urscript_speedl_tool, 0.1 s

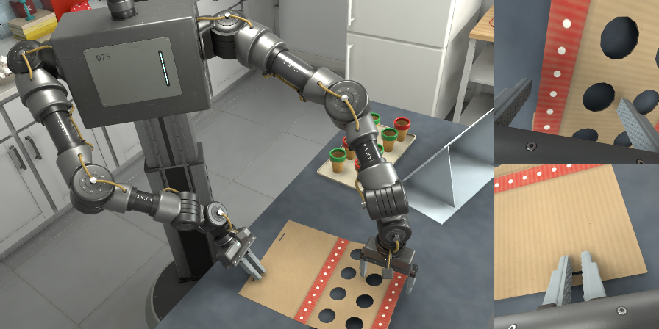R -81 1028 781, 55 77 -33, -51 0 -86, 13. L 248 1003 713, 1 100 0, -86 1 51, 106. Base. Camera 1905, -7 63 77, 99 11 0

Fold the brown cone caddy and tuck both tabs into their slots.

speedl(in_tool([0.000, 0.000, 0.000, 0.00, 0.00, 0.00]), a=5) # right
rq_move(224) # right
speedl(in_tool([-0.005, -0.008, 0.006, -0.06, -0.02, 0.01]), a=5) # left
rq_move(9) # left
set_base([0.000, 0.000, 0.00])
